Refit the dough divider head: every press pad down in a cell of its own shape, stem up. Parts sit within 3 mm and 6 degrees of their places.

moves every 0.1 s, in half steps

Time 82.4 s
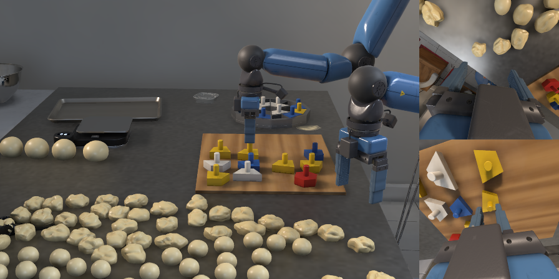C519 R529644663500600500508500600030e606590685 L579632549500600500452500588094e651585581

R499532502
R500526500500500500477
R500516500
R500508500
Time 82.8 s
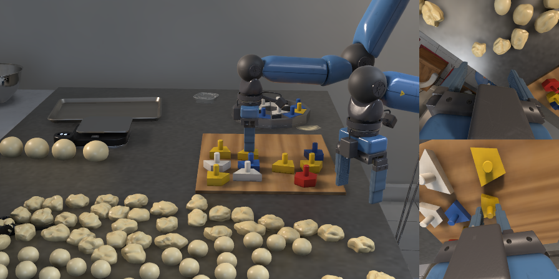C519 R529649663500600500508500600030e606590685 L579632549500600500452500588094e651585581

hold
hold
hold
hold
hold
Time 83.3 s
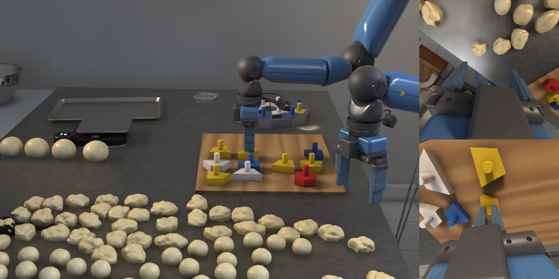C519 R529650663500600500508500600014e606590685 L579632549500600500452500588094e651585581

R502470501
R501442503
R501434510
R501438526500504500500
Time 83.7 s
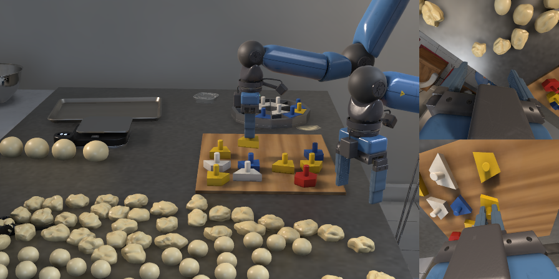C519 R529638665500600500508500600014e606590685 L579632549500600500452500588094e651585581

R505458558500510500500
R507480586501516498500
R508494601501518498500
R507498602500518500500
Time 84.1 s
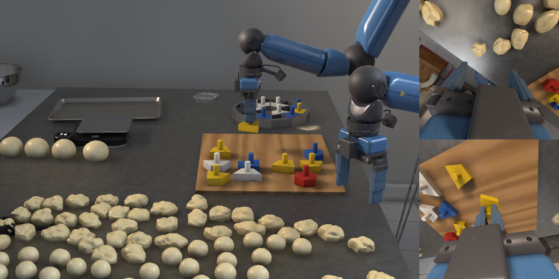C519 R530634684500600499520501598014e608591691 L579632549500600500452500588094e651585581

R507500602502518501500
R507500602502516501500
R507498602500516500500
R507498602501518498500
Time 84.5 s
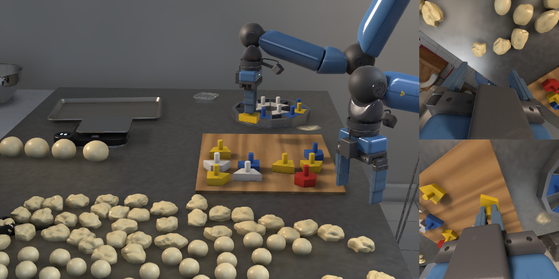C519 R532634707500600499533501595014e610592699 L579632548500600500452500588094e651585581

R507498602503518499500
R507500602502518501500
R507500602500518500500
R507498602500518500500
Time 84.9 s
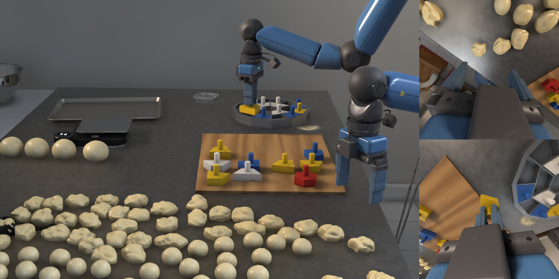C519 R533634730500600499545501589014e608591706 L579632549500600500452500588094e651585581

R507498602502518501500
R507498602502516501500
R508500596501516498500
R505502585501516498500
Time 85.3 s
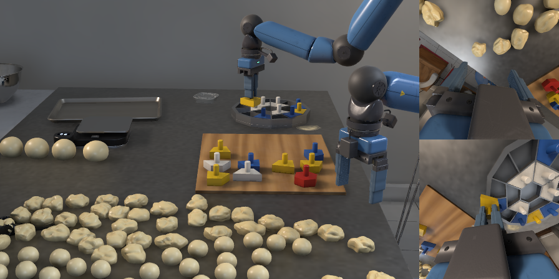C519 R535634752501600499557500582014e605588715 L579632549500600500452500588094e651585581

R505512558502510501500
R504522530502504501500
R500534512
R499540502
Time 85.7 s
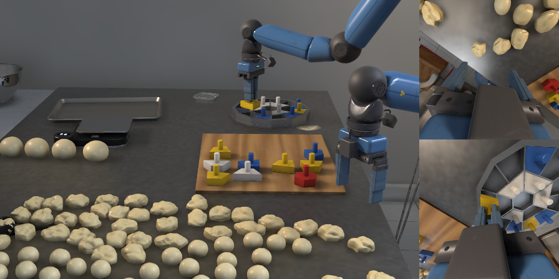C519 R535640758500600500559500581014e604587719 L579632549500600500452500588094e651585581

R501530498
R501514498
hold
hold
hold
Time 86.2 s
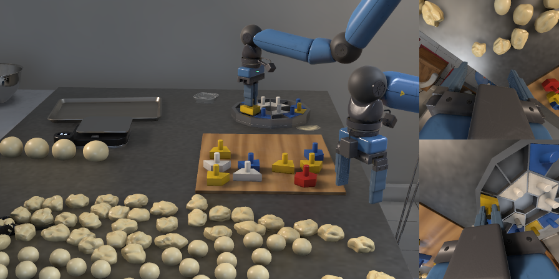C519 R535643758500600500559500581014e605587718 L579632549500600500452500588094e651585581

hold
hold
R498502499500502500500
R498504499
R498506499
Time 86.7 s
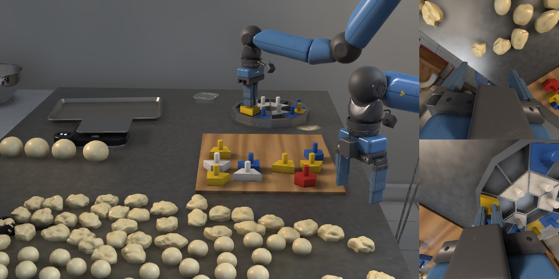C519 R535644758500600500560500580014e604587718 L579632549500600500452500588094e651585581

R500508500
R500510500
R500510500
R500510500
